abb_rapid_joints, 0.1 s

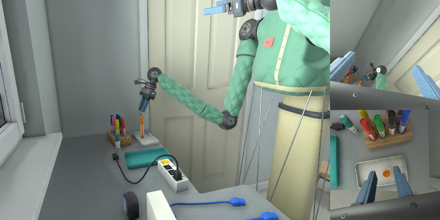R joints 18 -9 19 112 -4 -105 152, 752 -329 179, 40 5 -91, 13 -99 0, 32. L joints 49 51 -31 144 61 -43 -132, 579 78 660, 52 -85 -7, -78 -51 36, 110. Torso joints 837. Camera 1083 837 503, -36 -89 -26, -93 38 0
T_ROB_R: MoveAbsJ [18.3,-9.2,18.6,112.4,-3.8,-104.7,152.5], vmax, fine, tool0;
T_ROB_R: g_MoveTo 32.1;
T_ROB_L: MoveAbsJ [48.6,51.2,-30.8,143.7,60.9,-43.2,-132.3], vmax, fine, tool0;
T_ROB_L: g_MoveTo 110.0;
Set_torso [836.9];

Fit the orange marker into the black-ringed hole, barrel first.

T_ROB_R: MoveAbsJ [16.9,-8.1,17.7,111.5,-2.4,-103.0,153.8], vmax, fine, tool0;
T_ROB_L: MoveAbsJ [48.7,51.2,-30.8,143.7,60.9,-43.3,-132.3], vmax, fine, tool0;
